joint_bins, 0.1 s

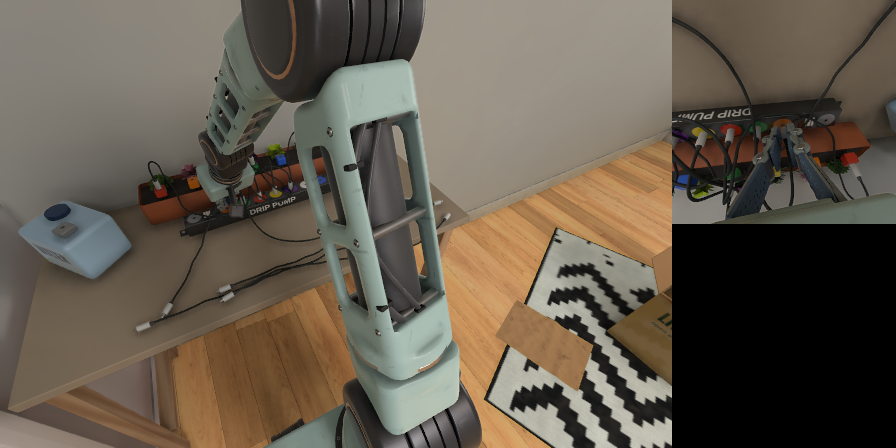R joints 1 23 12 111 -12 13 6, 621 103 852, 54 12 -83, -24 97 -1, 11. Torso joints 209. Base. Camera -7 100 1347, 63 -30 -71, -43 -90 0

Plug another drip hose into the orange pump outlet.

128 129 128 128 128 128 128 0 128 128 128 128
